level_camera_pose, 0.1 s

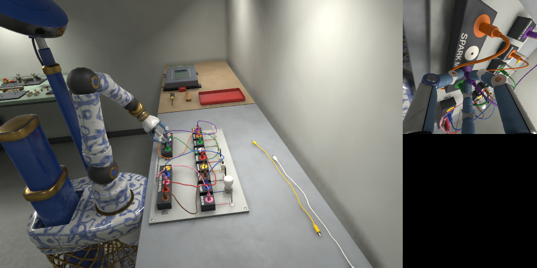R -220 630 1002, 58 81 -10, 80 -58 -12, 14, tips 0 -22 146, 11 0 144, -11 0 144. Base. Camera 702, -4 52 85, 100 7 0
R445657501558581490580442488014t500500500i500500500m500500500 B500500500

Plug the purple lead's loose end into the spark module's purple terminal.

R445658500558581490580442488013t500503501i510506499m490506499
